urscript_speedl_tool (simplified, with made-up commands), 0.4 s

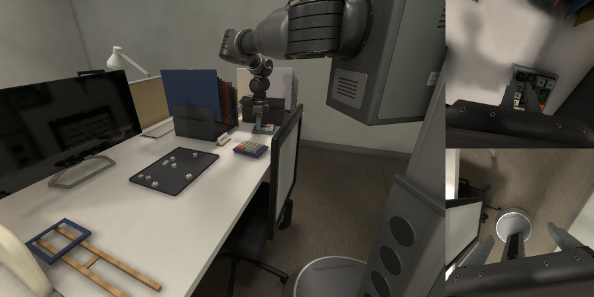R 589 151 834, 0 100 0, 100 0 7, 110. L 158 399 1054, -1 100 0, 29 0 96, 18. Camera 1184, -3 43 90, 100 6 0

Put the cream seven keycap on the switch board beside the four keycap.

right: speedl(in_tool([0.000, 0.000, 0.000, 0.00, 0.00, 0.00]), a=5)
right: rq_move(0)
left: speedl(in_tool([-0.002, 0.000, -0.006, 0.00, 0.00, 0.00]), a=5)
left: rq_move(203)
